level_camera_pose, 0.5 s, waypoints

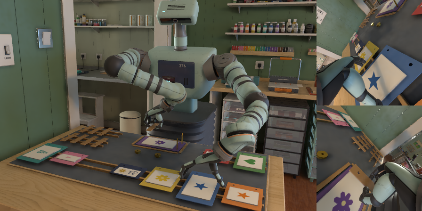R -18 413 1206, -4 100 2, -93 -5 38, 10, tips 14 22 91, 15 54 92, 5 37 55. L 146 452 805, -6 100 -7, 92 3 -38, 81, tips 13 25 95, 18 -104 95, 3 -105 96. Base. Camera 1267, 0 24 97, 100 -2 0
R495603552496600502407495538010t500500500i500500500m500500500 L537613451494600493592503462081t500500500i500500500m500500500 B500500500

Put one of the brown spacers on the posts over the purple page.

R522605539496600501407496537000t500502499i500496499m500500501 L536613451
